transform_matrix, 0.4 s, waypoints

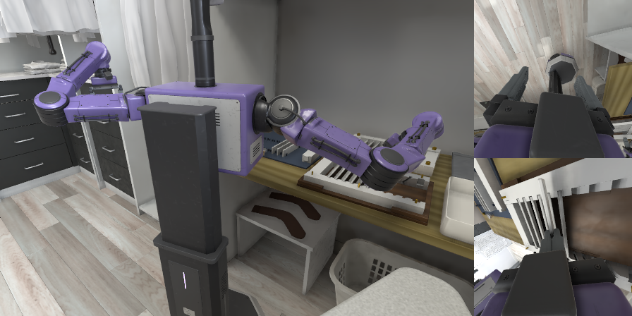R 359 -546 97, 19 54 -82, -20 -80 -57, 5. L 147 535 290, 0 0 -100, 77 -64 0, 94. Base. Camera -672 -415 528, 84 37 -40, 39 -92 -2
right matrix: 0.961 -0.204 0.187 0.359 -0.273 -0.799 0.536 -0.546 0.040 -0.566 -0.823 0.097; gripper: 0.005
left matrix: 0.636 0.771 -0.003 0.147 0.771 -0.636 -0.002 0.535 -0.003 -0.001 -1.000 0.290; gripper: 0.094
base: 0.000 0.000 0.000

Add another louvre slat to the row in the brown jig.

right matrix: 0.961 -0.194 0.197 0.326 -0.274 -0.769 0.578 -0.597 0.040 -0.610 -0.792 0.083; gripper: 0.000
left matrix: 0.642 0.767 -0.004 0.146 0.767 -0.642 0.002 0.536 -0.001 -0.005 -1.000 0.290
